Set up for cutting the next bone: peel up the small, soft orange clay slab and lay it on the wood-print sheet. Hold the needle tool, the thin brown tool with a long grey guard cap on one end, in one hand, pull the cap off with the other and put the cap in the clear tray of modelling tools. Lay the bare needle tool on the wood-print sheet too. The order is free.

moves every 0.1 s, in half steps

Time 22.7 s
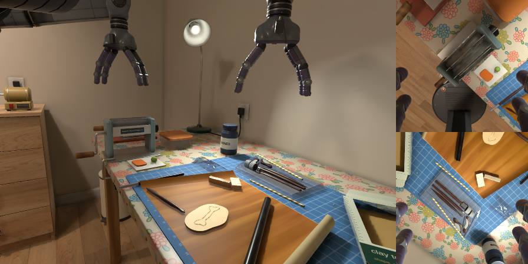C513 R550502404500600500403500524151t522413676i522587676m478587676r478413676e531439299 L429501463500600500597500476151t522588676i522412676m478412676r478588676e330457432

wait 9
L500502498t500499500i500501500m500501500r500499500
L510510489500504500500t500491500i500509500m500509500r500491500
L519518479500508500500t500488500i500512500m500512500r500488500
L529530466500512500500t500489500i500511500m500511500r500489500
L537538457500514500500t500492500i500511500m500511500r500489500
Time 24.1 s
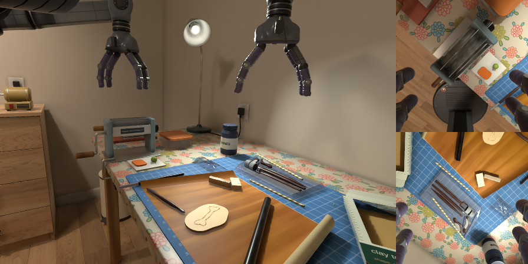C513 R550502404500600500403500524151t522413676i522587676m478587676r478413676e531439299 L431503460500600500596500472135t522577676i522423676m478423676r478577676e332459433

L541542452500516500500t500495500i500511500m500511500r500489500
L543542452500518500500t500495500i500511500m500511500r500489500
L544544450500518500500t500494500i500511500m500511500r500489500
L544544448500518498500t500493500i500511500m500511500r500489500
L544544448500518498500t500492500i500511500m500511500r500489500
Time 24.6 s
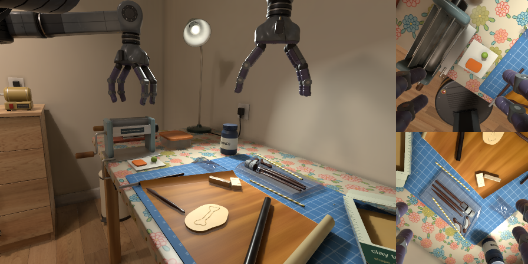C513 R550502404500600500403500524151t522413676i522587676m478587676r478413676e531439300 L444517445500600500589500455107t522566676i522440676m478440676r478560676e340463433

L542544450500518500500t500492500i500512500m500512500r500488500
L544544450500518500500t500491499i500512498m500512498r500488498
L544544450498518498500t500491500i500512493m500512493r500488493
L544544450498518498500t500491500i500512486m500512486r500488486
L544544450500518500500t500491500i500512482m500512482r500488482
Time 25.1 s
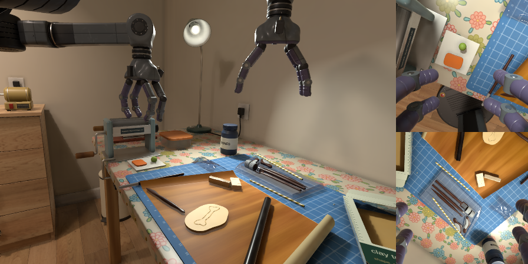C513 R550502404500600500403500524151t522413676i522587676m478587676r478413676e531439300 L456529431500600500580500440073t522553676i522460669m478460669r478540669e351469432

L544544450500518500500t500488493i500511487m500511487r500490487
L544546448500518498500t500488487i500503493m500503493r500497493
L544544450500518498500t500488483i500503498m500503498r500497498
L544544450500518498500t500489486
L541546452500518498500t500490498i500509497m500509497r500491497
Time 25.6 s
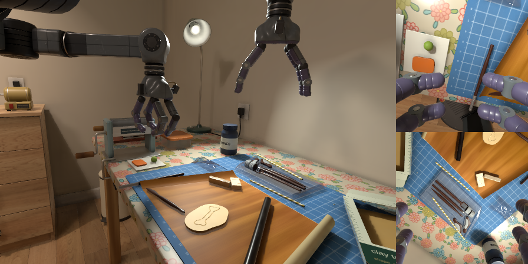C513 R550502404500600500403500524151t522413676i522587676m478587676r478413676e531439299 L469542416500600500569500427044t522533659i522470656m478470656r478531656e364474428

L539550453500518498500t500505506i500501500m500501500r500499500
L534556459500520498500t500503501
L527558468500518500500t500500494
L517556482500516500500
L507548493500512498500t500499498i500503499m500503499r500497499
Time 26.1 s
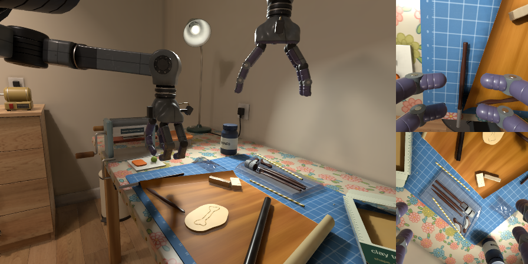C513 R550502404500600500403500524151t522413676i522587676m478587676r478413676e531439299 L477557407499600500555501417041t522531656i522471656m478471656r478529656e373480424

L500536498500508498500t500494498i500513494m500513494r500486494
R498498500 L498526500500506498500t500499500i500499500m500499500r500501500
hold
hold
L500500500
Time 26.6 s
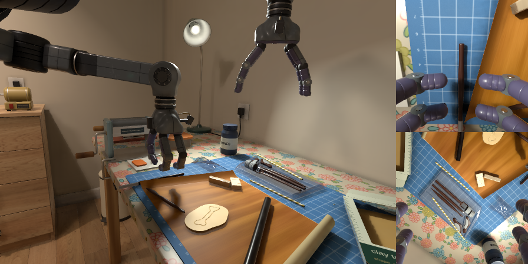C513 R550502404500600500403500524151t522413676i522587676m478587676r478413676e531439299 L477563406500600500551500414039t522530656i522472655m478472655r478529655e373483423

hold
L498502500t500496500i500504500m500504500r500496500
L496514499t500495500
L494528499t500495500i500505500m500505500r500495500
L496532497t500497500i500505500m500505500r500495500
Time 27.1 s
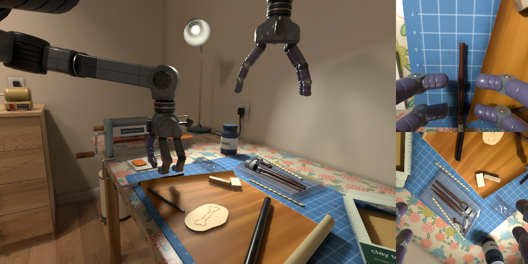C513 R550502404500600500403500524151t522413676i522587676m478587676r478413676e531439299 L477566406500600500551500414031t522525656i522474655m478474655r478526655e373484423

L498526498t500498500i500504500m500504500r500496500
L500518498500498500500t500498500i500504500m500504500r500496500
L498514500t500497500
L498508500t500501500i500501500m500501500r500499500
Lt500495497i500509496m500509496r500491496
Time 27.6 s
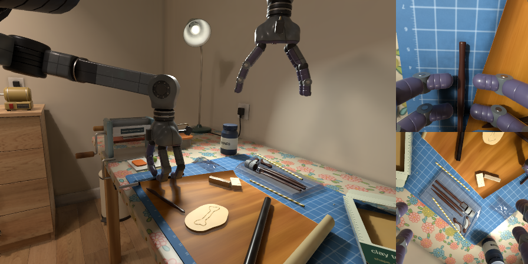C513 R550502404500600500403500524151t522413676i522587676m478587676r478413676e531439299 L476571406500600500552500415023t522522656i522479655m478479655r478521655e373486422

Lt500489494i500517491m500517491r500483491
Lt500487493i500519490m500519490r500481490
Lt500492497i500510496m500510496r500490496
L500500500t500509506i500485508m500486507r500514507
L500504500t500511506i500483508
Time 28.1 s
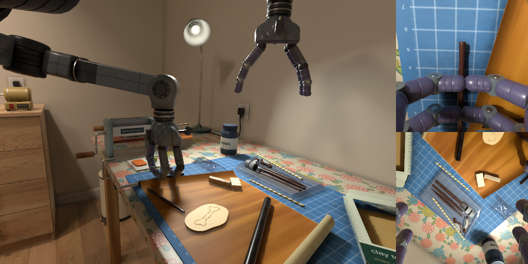C513 R550502404500600500403500524151t522413676i522587676m478587676r478413676e531439299 L476571406500600500552500415000t522511651i522495648m478492650r478508650e373486422

L500508500
Lr500507503
Lr500506502
L500502500r500505502
Lr500505502
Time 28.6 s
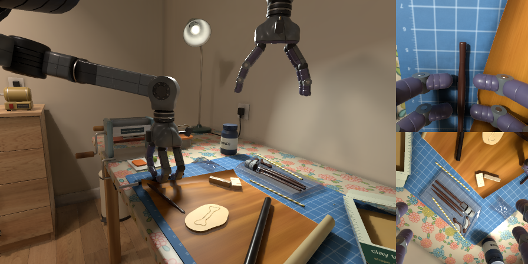C513 R550502404500600500403500524151t522413676i522587676m478587676r478413676e531439299 L476572406500600500552500415025t522522656i522478656m478478656r478521655e373487422

hold
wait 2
Lr500503502
hold
L500506498
L500510498
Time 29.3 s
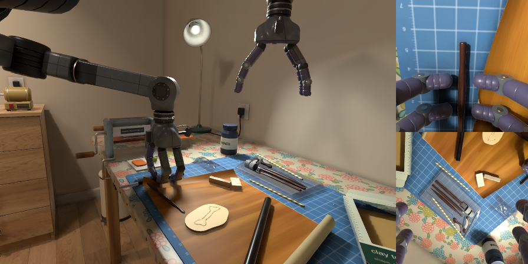C513 R550502404500600500403500524151t522413676i522587676m478587676r478413676e531439299 L476572406500600500552500414025t522522656i522478656m478478656r478523656e373487422

L500510500
L500508500
hold
hold
L500504500
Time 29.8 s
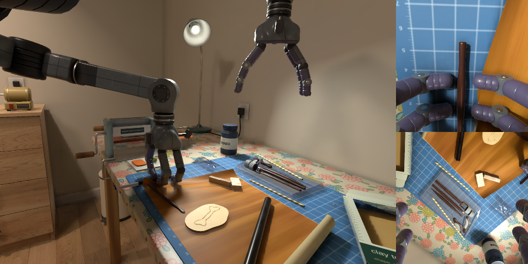C513 R550502404500600500403500524151t522413676i522587676m478587676r478413676e531439299 L476574406500600500552500415024t522522656i522478656m478478656r478522655e374488422

hold
hold
Lt500496500i500504500m500504500r500498502
Lt500495500m500505500r500496501
Li500505500m500505500
Lt500497500i500505500m500505500r500495500
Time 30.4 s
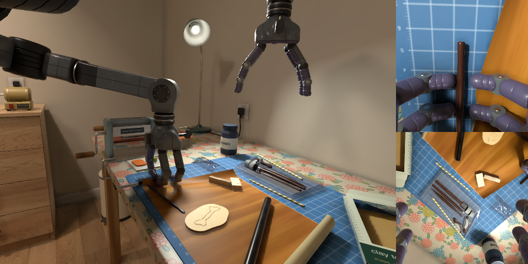C513 R550502404500600500403500524151t522413676i522587676m478587676r478413676e531439299 L477574406500600500552500415016t522518656i522482656m478482656r478519656e374488422

Lt500497500i500505500m500505500r500495500
Lt500497500i500505500m500505500
Lt500497500i500505500m500505500r500496501
Lt500497500i500505500m500505500r500496501
Lt500501500i500501500m500501500r500500501
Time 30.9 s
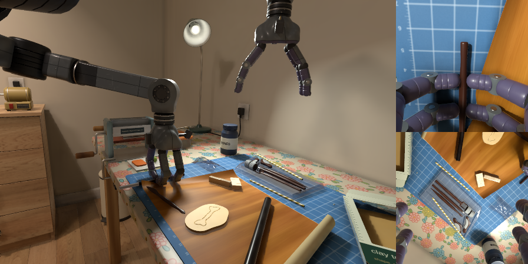C513 R550502404500600500403500524151t522413676i522587676m478587676r478413676e531439299 L477574406500600500552500415007t522514656i522488656m478488656r478515656e374488422

Lt500498499i500504498m500504498r500496498
Lt500495497i500508496m500508496r500492496
Lt500493496i500510494m500510494r500489494
L500500502i500509495r500490495
L500488502
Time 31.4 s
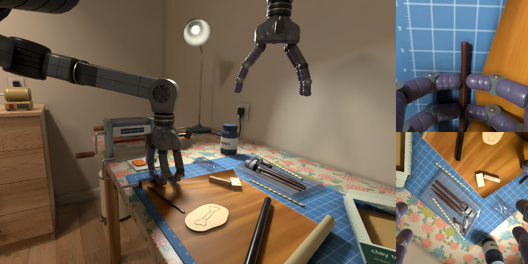C513 R550502404500600500403500524151t522413676i522587676m478587676r478413676e531439299 L477574406500600500552500415004t522513655i522490655m478489655r478514655e374488422

L500474502
L500466500
L498466500
L498478500
hold
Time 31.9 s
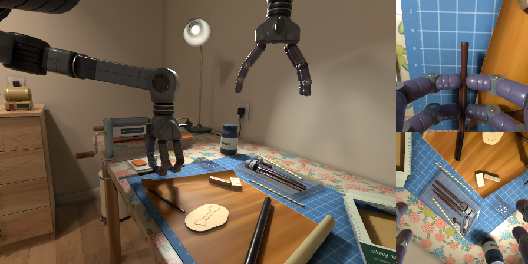C513 R550502404500600500403500524151t522413676i522587676m478587676r478413676e531439299 L476567406500600500552500415004t522513655i522490655m478489655r478514655e373484423

hold
hold
R492506499500496498500t500508500i500492500m500492500r500508500 L500496502500492500500t500491495i500513492m500514492r500486492
R486512498502490498500t500512500i500488500m500488500r500512500 L502490502500482500500t500488493i500517489m500517489r500482489
R481518495505486497500t500511500i500489500m500489500r500511500 L503486505500472500500m500518489
R477524493505482497500t500508499i500490499m500490499r500510499 L505484505500466500500
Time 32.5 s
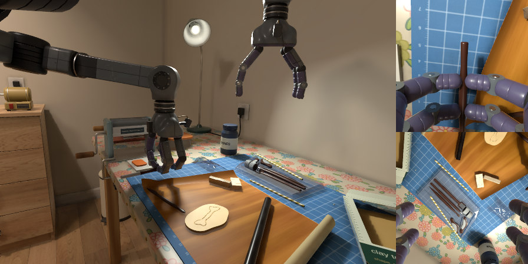C513 R548504403502600502402501518133t522424676i522576676m478576676r478424676e531440297 L477565407500600500562500422003t522512655i522490655m478490655r478513655e373484423

R473526492503480496500t500505500i500489500m500489500r500511500 L505482505500464500500
R471528494503478494500t500505500i500489500m500489500r500511500 L503482507500462500500
R471530494503478494500t500506500i500488500m500488500r500512500 L503484507500462500500
R469530493505478495500t500508500i500489500m500489500r500511500 L505484507500464500500
R469530493505478495500t500508500i500489500m500489500r500511500 L507482505500464500500
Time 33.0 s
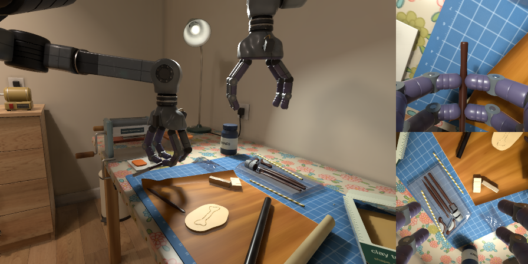C513 R541511402505600505400505499110t522432676i522561676m478561676r478439676e529439292 L478561408500600500584500446003t522512655i522490655m478490655r478513655e374482423

R471528492503478494500t500508500i500488500m500488500r500512500 L507484507500462500500
R471528492503478494500t500509500i500488500m500488500r500512500 L507488509500462500500
R469530493503478494500t500509500i500488500m500488500r500512500 L506492511500464500500
R469530493503478492500t500509500i500488500m500488500r500512500 L510494512500464500500
R471530494503478492500t500509500i500488500m500488500r500512500 L512496512500462500500
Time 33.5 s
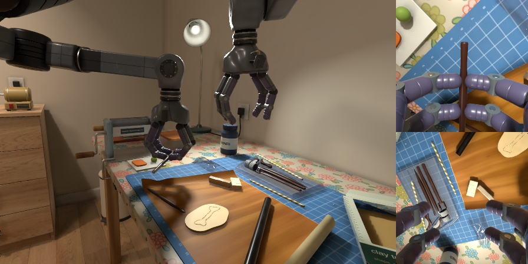C513 R533520400510599510403512478079t522446676i522544676m478544676r478456676e527437289 L480557411500600500598500478003t522512655i522490655m478490655r478513655e376482422

R471530494503476494500t500511500i500488500m500488500r500512500 L512496512500462500500
R471530492503476494500t500512500i500488500m500488500r500512500 L512496514500464500500
R469528493503478492500t500512500i500494500m500494500r500505500 L512496514502464500500
R469528493501480492500t500512500i500494500m500494500r500506500 L510496514502462498500
R469530491501478492500t500512500 L510496514500462498500
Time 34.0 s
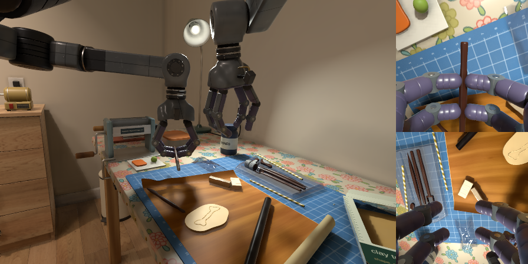C513 R524529398515598515412520457044t522465676i522528676m478528676r478471676e526435287 L484556414500600500598500518003t522512655i522490655m478490655r478513655e379481421

R471532492501478492500t500502499i500494499m500494499r500506499 L512498516500464500500
R471530494501478492500t500508497i500485495m500485495r500515495 L512498514500464500500
R471528494501478492500t500503499i500497499m500497499r500503499 L512496512500462500500
R471528494501480490500t500511498i500490497m500490497r500510497 L512496512500462500500
R473526494501482492500t500499502i500508503m500508503r500492503 L510496514500464500500
